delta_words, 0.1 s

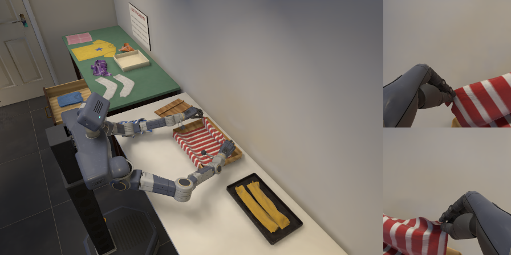R 230 1217 1233, 24 51 83, 52 -79 33, 0, tips 14 41 125, 23 49 125, 4 48 126, -13 47 122, -28 49 110. L 73 1218 1501, 70 62 36, -55 79 -28, 0, tips 14 -44 125, 23 -47 124, 3 -55 127, -13 -47 122, -27 -48 109. Base. Camera 2159, 0 66 75, 100 0 0

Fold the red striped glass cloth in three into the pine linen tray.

R left 2 up 1 near 1 tipaway 0t502519493i496491496m501494497r500501500l500500500 L left 1 up 1 near 1t503479492i497509497m501510495r500500500l500500500 B508500500
